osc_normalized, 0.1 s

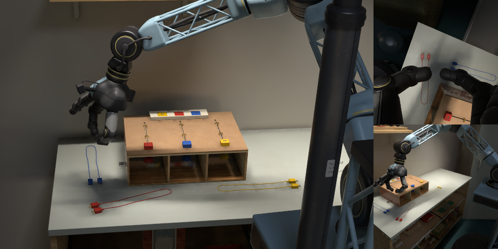R 588 542 212, -2 34 -94, 97 24 7, 13, tips 0 -19 158, 30 125 157, 0 17 160, -30 125 157. Base. Camera -853 616 985, 87 -19 -45, -21 -98 2

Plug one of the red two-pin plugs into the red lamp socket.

[0.000, 0.000, -0.052, 0.000, 0.000, 0.000, 0.83, 0.000, 0.000, 0.000, 0.000, 0.000, 0.000, 0.000, 0.000, 0.000, 0.000, 0.000, 0.000, 0.000, 0.000, 0.000]
